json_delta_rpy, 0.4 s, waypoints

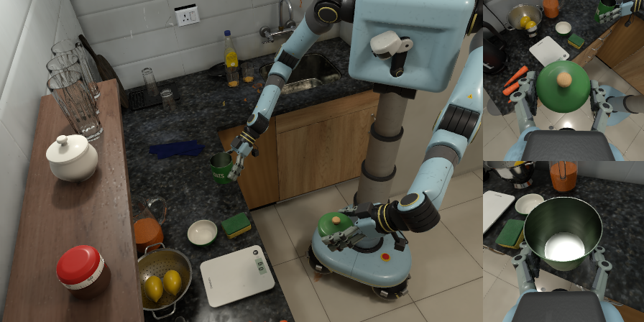R 409 -515 949, 78 -31 -55, -39 -92 -2, 82. L 640 -13 1158, 1 -74 -67, -100 0 -1, 86. Camera 1215 117 1976, -60 -40 -69, -47 88 -10

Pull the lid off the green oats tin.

{"right": {"position": {"x": -36.1, "y": -79.4, "z": -44.4}, "rotation": {"roll": -0.3, "pitch": 0.5, "yaw": -16.0}, "grip": 0.70}, "left": {"position": {"x": -0.2, "y": 0.3, "z": 0.3}, "grip": 0.74}}
